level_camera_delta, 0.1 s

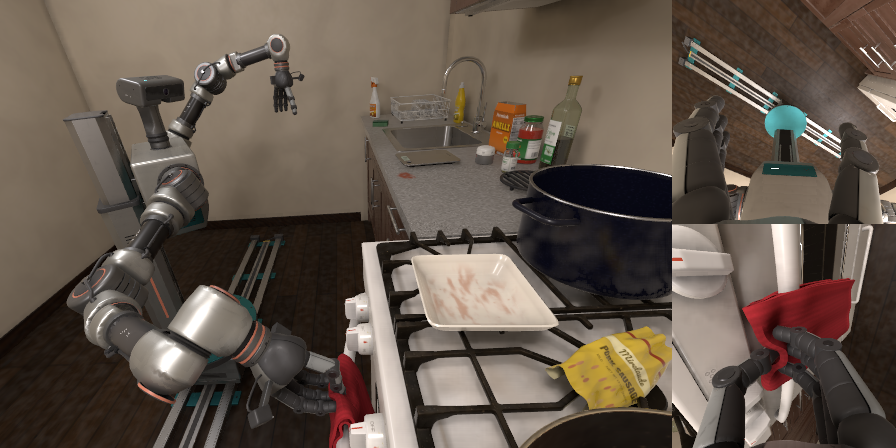R -40 472 308, 67 74 -1, -74 67 1, 5, tips 0 -14 145, 23 -3 144, 0 9 147, -23 -3 143. L -217 157 1358, 0 100 0, 51 0 -86, 126, tips 0 76 145, 23 -74 147, 0 -74 147, -23 -74 147. Base. Camera 1282, -3 47 88, 100 7 0

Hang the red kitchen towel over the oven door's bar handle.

R500502500500500500495t500527485i500493496m500482492r500494497 L500500500 B500500500
